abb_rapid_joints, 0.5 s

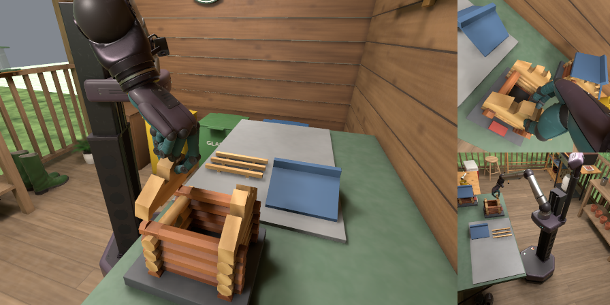R joints 89 52 17 67 11 49 -63, 241 -588 232, -17 8 -98, 90 -39 -19, 20, tips 15 29 124, 24 63 126, 6 64 125, -10 43 56, -22 42 51. Torso joints 822. Base. Camera 305 -966 438, 9 89 -45, 100 -9 2
MoveAbsJ [88.6,51.9,17.1,66.5,10.9,48.6,-62.5], vmax, fine, tool0;
g_MoveTo 19.6;
Set_thumb [15.5,28.8,124.2];
Set_index [23.7,63.2,125.7];
Set_middle [5.6,63.6,124.6];
Set_ring [-10.0,43.0,55.9];
Set_little [-22.0,41.9,50.6];
Set_torso [821.6];
Set_base [0.0,0.0,0.0];

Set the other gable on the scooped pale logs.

MoveAbsJ [89.0,53.5,17.1,67.4,11.0,46.3,-63.8], vmax, fine, tool0;
g_MoveTo 5.2;
Set_thumb [18.6,49.8,117.2];
Set_index [21.8,50.6,121.7];
Set_middle [5.9,55.5,121.2];
Set_ring [-10.2,42.5,55.8];
Set_little [-21.6,42.0,50.5];
Set_base [0.0,0.2,0.0];
